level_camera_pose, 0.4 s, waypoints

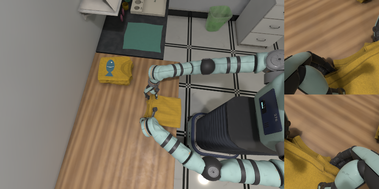R 65 859 305, 44 80 -41, -84 52 12, 29, tips 13 18 104, 18 60 105, 3 60 105. L 47 859 172, 53 80 27, 85 -52 -12, 30, tips 13 -18 104, 18 -61 105, 4 -60 105. Base. Camera 901, 0 93 36, 100 0 0
R516715326544580459416552512029t500500500i500500500m500500500 L512715293553580527585448488030t500500500i500500500m500500500 B500500500

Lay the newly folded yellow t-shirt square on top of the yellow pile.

R515714326544580459416552512029 L510714293553580528585448488029t500499500
